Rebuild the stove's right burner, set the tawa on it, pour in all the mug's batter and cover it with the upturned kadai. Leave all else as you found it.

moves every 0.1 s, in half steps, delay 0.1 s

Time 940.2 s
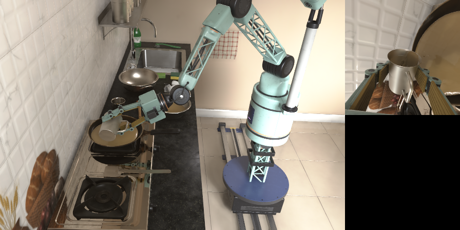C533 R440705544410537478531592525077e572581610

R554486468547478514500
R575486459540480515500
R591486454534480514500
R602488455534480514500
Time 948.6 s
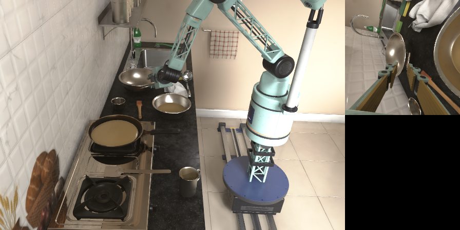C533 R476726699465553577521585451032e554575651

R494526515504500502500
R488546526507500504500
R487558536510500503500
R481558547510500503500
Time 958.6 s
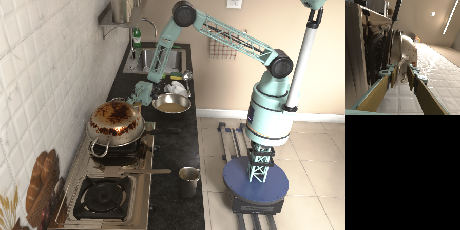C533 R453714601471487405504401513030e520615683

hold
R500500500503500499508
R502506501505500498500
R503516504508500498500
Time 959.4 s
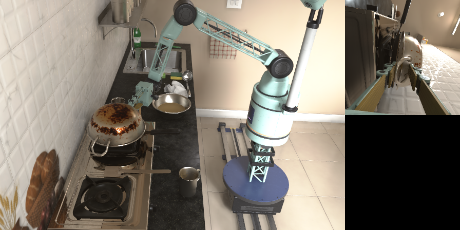C533 R453722601470499405501400501039e521613684

R498526492514500496500
R499518493511500497500
R500510496
hold
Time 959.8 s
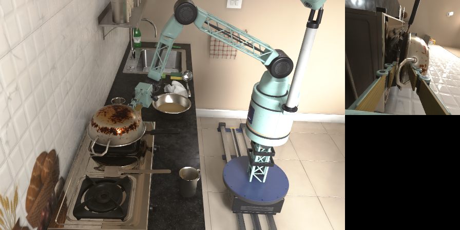C533 R453726600471506405499400494038e522611683

hold
R501502510
R507502524
R514498546
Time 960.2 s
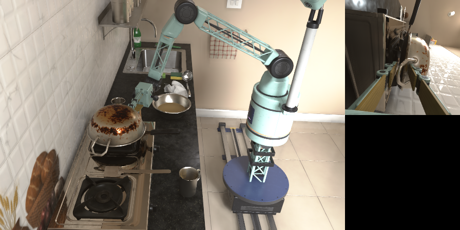C533 R454726602470507405498400494038e522611685

R520494563
R521486571505498498500
R521474571509498496532
R520456563514498496500
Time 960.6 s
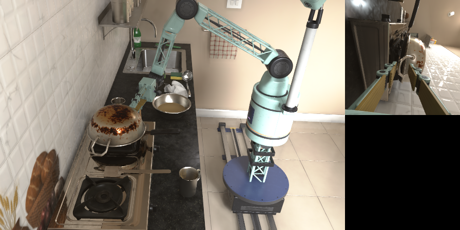C533 R458723617470510405497400491038e526604695

R519444561519498494500
R517432557523498495500
R515430552524498493500
R509446537519498494500
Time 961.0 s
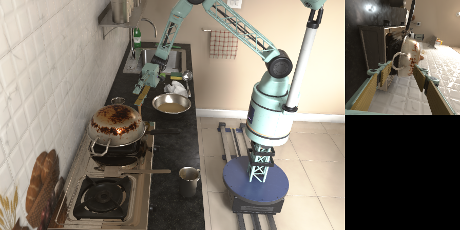C533 R462710629470524408493403477070e540584702

R505466523512498495500
R501486510506498497500
R501492503
hold
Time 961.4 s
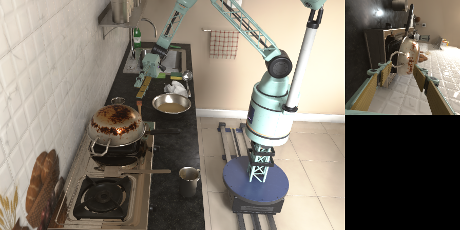C533 R463705632472531409491405471070e546577703

hold
hold
hold
hold
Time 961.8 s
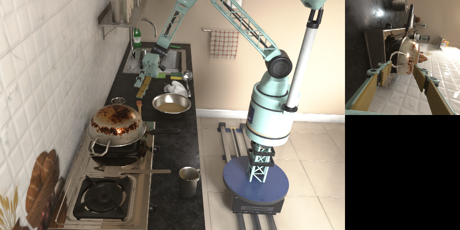C533 R463705632472531409491405471070e546577703

hold
hold
hold
hold
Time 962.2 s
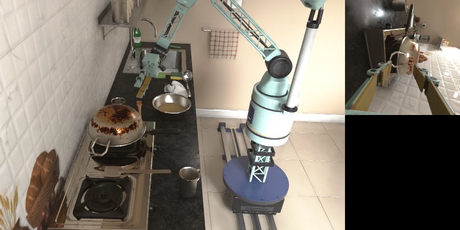C533 R463705632472531409491405471070e546577703

hold
hold
hold
hold
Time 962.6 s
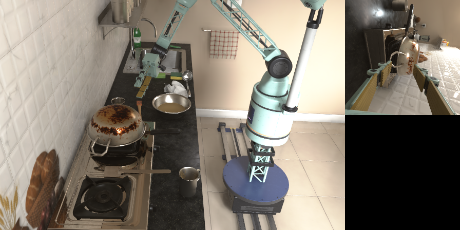C533 R463705632472531409491405471070e546577703

hold
hold
hold
hold
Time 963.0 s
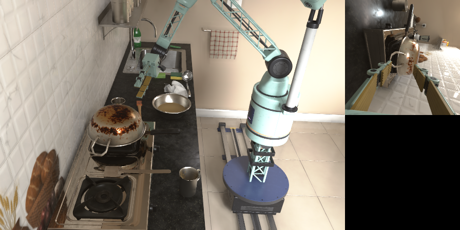C533 R463705632472531409491405471070e546577703

done
